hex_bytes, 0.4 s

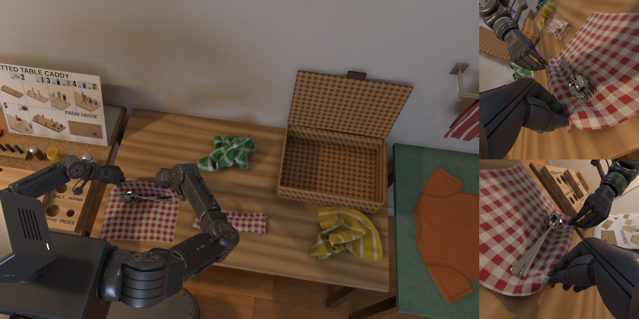R -264 1375 588, 3 99 17, -99 0 13, 0, tips 11 38 105, 19 41 105, 4 44 107, -10 38 102, -23 40 92. L -450 1375 598, 3 98 17, -100 3 1, 0, tips 12 -34 105, 18 -43 106, 4 -43 106, -11 -39 103, -23 -40 92. Base. Camera 1420, 1 89 45, 100 -1 0

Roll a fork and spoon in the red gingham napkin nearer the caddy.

8A28007EF805709800FFF80080080080080080080080080080080080080080080087780D7D6827713803FFF800800800800800800800800800800800800800800800800800800
